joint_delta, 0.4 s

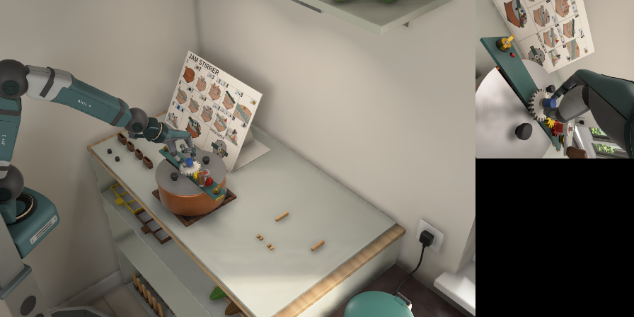R joints 44 14 118 3 -33, 445 -386 169, -8 -38 -92, 95 -32 5, 9, tips 16 31 124, 15 64 125, 7 45 63. Torso joints 624. Base. Camera -647 -1158 1270, 68 37 -64, 45 -89 -4

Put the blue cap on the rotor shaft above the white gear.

R500500500500500508t500494500i500506500m500500500
